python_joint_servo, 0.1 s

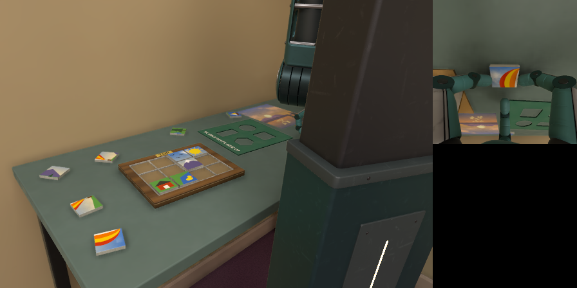R joints 42 -8 103 -24 -69 -119, 300 -220 9, 18 8 -98, 11 99 10, 49, tips 0 -33 138, 29 17 138, -28 16 138. Torso joints 811. Base. Camera -409 350 376, 85 -31 -42, -33 -94 4
arm.servo_j([0.734, -0.139, 1.805, -0.419, -1.206, -2.069])
arm.gripper.move(0.049)
arm.move_thumb(0.000, -0.033, 0.138)
arm.move_index(0.029, 0.017, 0.138)
arm.move_middle(-0.028, 0.016, 0.138)
torso.move(0.811)
base.move(0.000, 0.000, 0.000)

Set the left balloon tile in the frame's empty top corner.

arm.gripper.move(0.046)
arm.move_thumb(0.000, -0.032, 0.140)
arm.move_index(0.028, 0.016, 0.138)
arm.move_middle(-0.026, 0.015, 0.136)
